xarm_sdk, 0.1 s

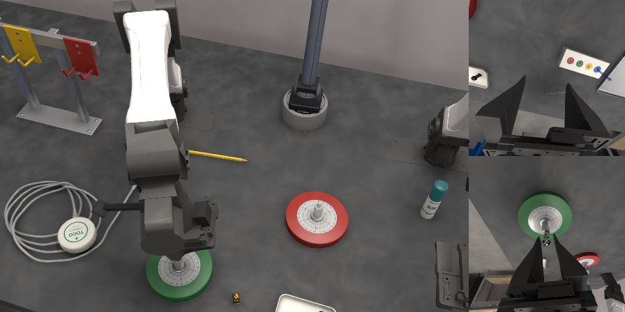R 439 -169 77, -3 24 -97, -99 -16 0, 25. L 397 295 111, -3 -3 -100, 0 100 -3, 75. Camera 814 34 827, -62 -15 -77, -22 97 -2
right.set_servo_cartesian([439.0, -169.3, 77.0, -179.8, 13.9, -80.8])
right.set_gripper_position(280)
left.set_servo_cartesian([396.6, 294.7, 111.3, -178.3, -1.6, -179.8])
left.set_gripper_position(850)

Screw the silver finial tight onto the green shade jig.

right.set_servo_cartesian([440.9, -168.9, 76.7, -179.8, 14.3, -62.3])
right.set_gripper_position(176)
left.set_servo_cartesian([396.6, 294.7, 111.3, -178.3, -1.6, -179.9])
